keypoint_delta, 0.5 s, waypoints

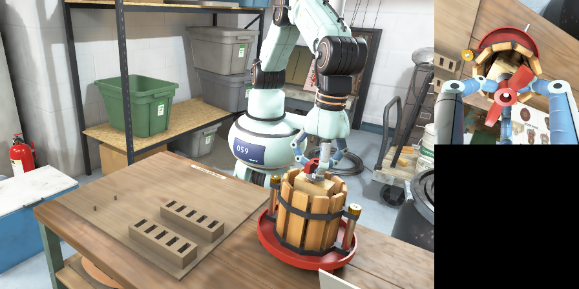R 237 327 638, -1 100 2, 76 3 -65, 28, tips 0 -24 132, 19 11 132, -18 10 132. Base. Camera 549, 2 39 92, 100 -4 0

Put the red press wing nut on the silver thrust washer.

R500506501511500490489499509t500510494i490491493m509492494 B500500500
